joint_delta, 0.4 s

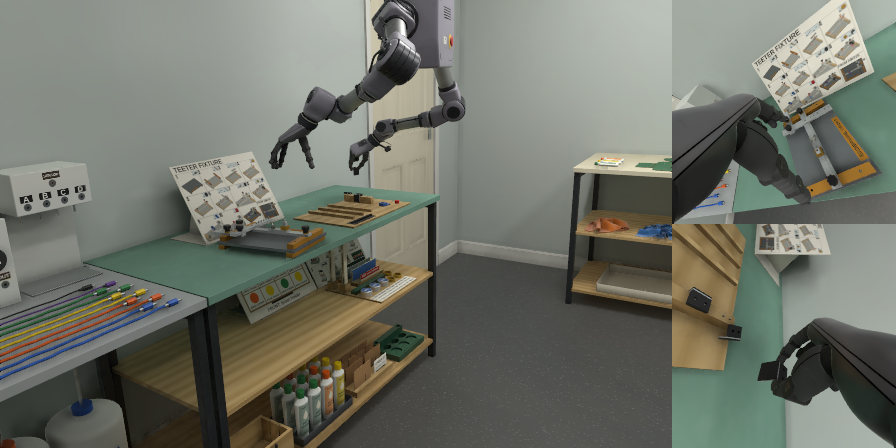R joints -22 23 103 34 -31 -56, 398 -381 142, 40 -31 -86, 71 70 8, 12, tips 14 28 124, 22 65 125, 5 45 63, -12 43 56, -28 40 51. L joints -47 61 130 7 -43 56, 320 390 278, 0 0 -100, -100 0 0, 96, tips 15 12 123, 26 -105 124, 5 -106 125, -16 -106 122, -40 -102 103. Torso joints 783. Base. Camera -454 1950 541, 37 -89 -26, -93 -37 -4

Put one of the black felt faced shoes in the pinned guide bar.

R501498500499500499488t501509498i499491498m500500500r500500500l500500500 L495510498494505514500 B505527521
